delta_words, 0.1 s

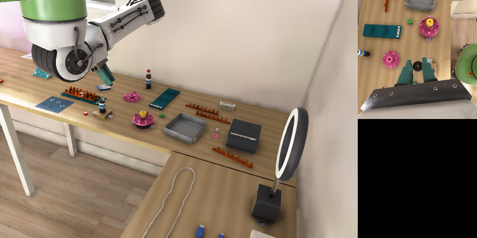R -266 525 1073, 52 85 -7, -15 1 -99, 27. Base. Camera 684, 4 55 84, 100 -7 0

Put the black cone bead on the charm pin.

R left 38 up 5 near 22 cw 1 close 26 B500500500
